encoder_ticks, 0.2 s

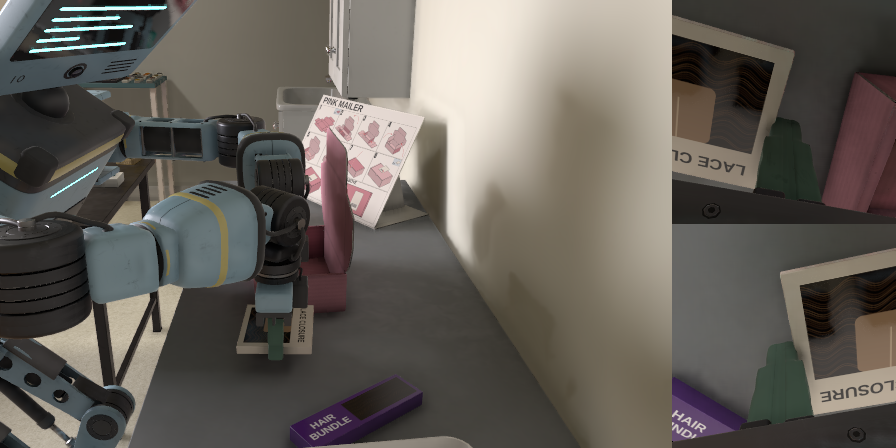R joints 130 40 -97 97 95 -86 50, 549 -201 58, -1 2 -100, -10 99 2, 0. L joints 125 2 -89 75 90 -90 80, 538 -55 60, 1 -1 -100, -11 99 -2, 0. Torso joints 283. Base. Camera 670 -950 538, -5 94 -35, 100 6 2
3533,2504,949,3149,3132,1069,2620,0,3473,2072,1035,2905,3071,1023,2953,0,283,0,0,2048

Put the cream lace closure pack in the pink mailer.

3585,2484,966,3156,3184,1037,2653,0,3520,2106,1062,2943,3115,995,2950,0,282,0,0,2048
